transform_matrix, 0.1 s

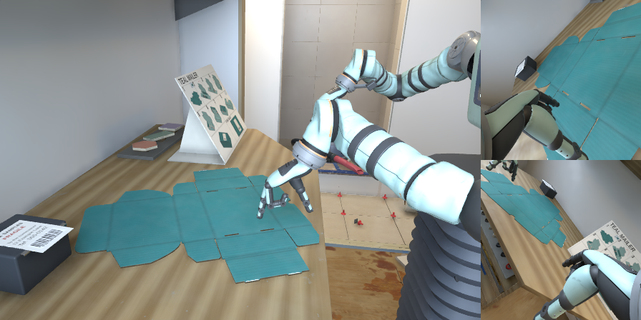R 418 -238 135, 0 0 -100, 96 26 0, 61, tips 13 -11 103, 13 89 104, 5 37 66. L 527 206 67, -12 -2 -99, -97 -19 12, 61, tips 13 11 103, 13 -89 104, 5 -37 62. Base. Camera 522 854 416, 13 -93 -35, -99 -14 0
right matrix: -0.263 0.965 0.002 0.418 0.965 0.263 -0.002 -0.238 -0.003 0.001 -1.000 0.135; gripper: 0.061; thumb: 0.013 -0.011 0.103; index: 0.013 0.089 0.104; middle: 0.005 0.037 0.066
left matrix: 0.191 -0.974 -0.122 0.527 -0.982 -0.190 -0.019 0.206 -0.004 0.123 -0.992 0.067; gripper: 0.061; thumb: 0.013 0.011 0.103; index: 0.013 -0.089 0.104; middle: 0.005 -0.037 0.062
base: 0.000 0.000 0.000

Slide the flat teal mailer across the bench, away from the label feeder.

right matrix: -0.263 0.965 0.002 0.418 0.965 0.263 -0.002 -0.239 -0.002 0.001 -1.000 0.135; thumb: 0.013 -0.010 0.103; index: 0.014 0.089 0.104; middle: 0.005 0.036 0.062
left thumb: 0.013 0.010 0.103; index: 0.014 -0.089 0.104
